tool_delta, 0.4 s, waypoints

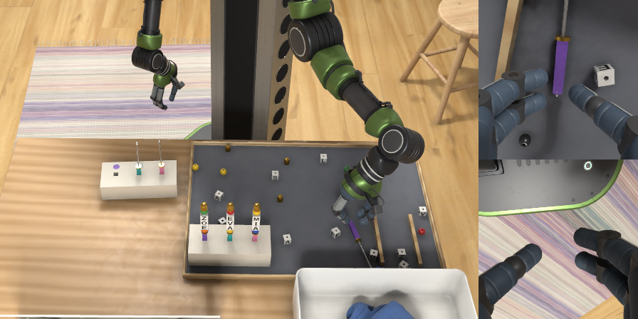R -207 1554 1721, -1 100 0, -62 0 -78, 27, tips 0 -23 145, 12 22 147, -12 22 147. L 290 1235 981, 0 100 0, -97 0 -23, 18, tips 0 18 145, 12 -17 147, -12 -17 147. Base. Camera 2102, 2 73 68, 100 -2 0

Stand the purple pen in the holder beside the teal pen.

R500500500500500500499t500500500i500500500m500500500 L529499478500500500503t500502500i500500500m500498500 B500500500
